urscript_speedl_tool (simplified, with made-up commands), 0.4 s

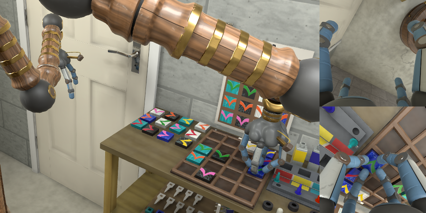R 391 621 884, 0 100 0, -85 1 52, 31, tips 0 -26 178, 27 0 179, 0 25 179, -27 0 179. L -407 607 1335, 0 100 0, 79 0 -62, 195, tips 0 110 179, 110 0 179, 0 -110 179, -110 0 179. Base. Camera 1461, 4 44 90, 100 -10 0

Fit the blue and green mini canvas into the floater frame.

right: speedl(in_tool([-0.001, 0.018, -0.023, 0.00, 0.00, 0.00]), a=5)
right: rq_move(191)
right: set_thumb([0.000, -0.029, 0.006])
right: set_index([0.037, 0.000, 0.010])
right: set_middle([0.000, 0.040, 0.010])
right: set_ring([-0.036, 0.002, 0.010])
left: speedl(in_tool([0.000, 0.000, 0.000, 0.00, 0.00, 0.00]), a=5)
left: rq_move(0)
left: set_thumb([0.000, 0.000, 0.000])
left: set_index([0.000, 0.000, 0.000])
left: set_middle([0.000, 0.000, 0.000])
left: set_ring([0.000, 0.000, 0.000])
set_base([0.000, 0.000, 0.000])
